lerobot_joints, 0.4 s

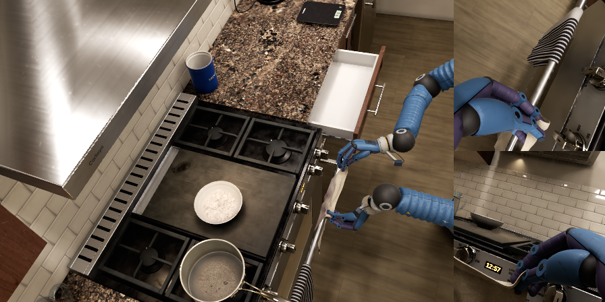R joints 36 27 -37 103 153 66 -92, 883 -214 910, 77 4 -64, 55 -55 63, 0, tips 11 36 143, 24 40 141, 7 50 145, -11 42 138. L joints 68 11 -56 61 49 -67 156, 1028 -59 918, 58 -72 -38, -5 -50 87, 0, tips 13 -38 143, 23 -47 143, 5 -48 143, -10 -42 138. Torso joints 366. Camera 1418 565 2310, -9 -61 -79, -92 36 -17
{"right_j1.pos": 35.6, "right_j2.pos": 27.4, "right_j3.pos": -37.1, "right_j4.pos": 103.2, "right_j5.pos": 153.1, "right_j6.pos": 66.0, "right_j7.pos": -91.6, "right_grip.pos": 0, "right_thumb_x.pos": 10.9, "right_thumb_y.pos": 36.4, "right_thumb_z.pos": 143.5, "right_index_x.pos": 23.9, "right_index_y.pos": 40.3, "right_index_z.pos": 141.5, "right_middle_x.pos": 7.0, "right_middle_y.pos": 50.3, "right_middle_z.pos": 144.6, "right_ring_x.pos": -10.7, "right_ring_y.pos": 42.1, "right_ring_z.pos": 137.9, "left_j1.pos": 68.0, "left_j2.pos": 11.1, "left_j3.pos": -56.4, "left_j4.pos": 61.4, "left_j5.pos": 48.7, "left_j6.pos": -67.1, "left_j7.pos": 156.2, "left_grip.pos": 0, "left_thumb_x.pos": 12.9, "left_thumb_y.pos": -38.2, "left_thumb_z.pos": 143.3, "left_index_x.pos": 23.3, "left_index_y.pos": -46.9, "left_index_z.pos": 142.6, "left_middle_x.pos": 5.2, "left_middle_y.pos": -47.9, "left_middle_z.pos": 142.7, "left_ring_x.pos": -10.3, "left_ring_y.pos": -41.7, "left_ring_z.pos": 137.8, "t1.pos": 366.5}

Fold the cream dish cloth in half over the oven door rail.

{"right_j1.pos": 31.6, "right_j2.pos": 25.9, "right_j3.pos": -40.0, "right_j4.pos": 105.0, "right_j5.pos": 144.3, "right_j6.pos": 66.7, "right_j7.pos": -88.8, "right_grip.pos": 0, "right_thumb_x.pos": 17.1, "right_thumb_y.pos": 64.9, "right_thumb_z.pos": 138.5, "right_index_x.pos": 19.2, "right_index_y.pos": 29.5, "right_index_z.pos": 135.4, "right_middle_x.pos": 5.5, "right_middle_y.pos": 36.2, "right_middle_z.pos": 137.5, "right_ring_x.pos": -10.8, "right_ring_y.pos": 42.0, "right_ring_z.pos": 137.9, "left_j1.pos": 62.0, "left_j2.pos": 17.7, "left_j3.pos": -56.5, "left_j4.pos": 71.4, "left_j5.pos": 47.3, "left_j6.pos": -63.4, "left_j7.pos": 159.2, "left_grip.pos": 0, "left_thumb_x.pos": 17.3, "left_thumb_y.pos": -65.7, "left_thumb_z.pos": 138.1, "left_index_x.pos": 19.3, "left_index_y.pos": -32.5, "left_index_z.pos": 135.4, "left_middle_x.pos": 5.1, "left_middle_y.pos": -38.2, "left_middle_z.pos": 138.4, "left_ring_x.pos": -10.2, "left_ring_y.pos": -41.4, "left_ring_z.pos": 137.6, "t1.pos": 367.0}
